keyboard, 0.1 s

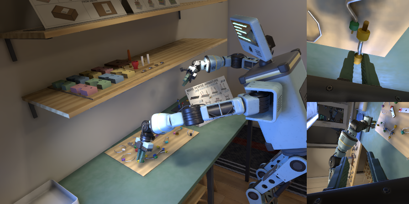R 152 554 1552, -55 28 -79, -15 89 43, 36. L -185 856 1129, -37 87 -31, 68 3 -74, 15. Base. Camera 916, -5 40 92, 99 12 0

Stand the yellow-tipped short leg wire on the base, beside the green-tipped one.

L> d12 r12 w16 i3 j1 x15
